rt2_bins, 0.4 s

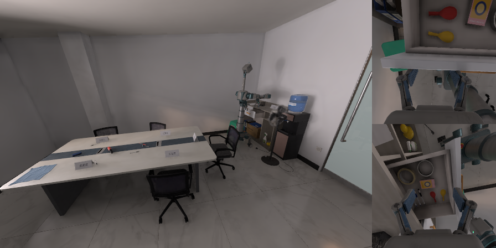R 392 -20 242, -1 0 -100, -96 26 1, 85. L 304 217 116, 24 -1 -97, -8 -100 0, 73. Base. Camera -1889 -2509 1026, 19 91 -36, 97 -22 -6

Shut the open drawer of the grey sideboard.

0 128 128 128 128 128 128 0 175 125 127 128 123 129 61 128 128 128
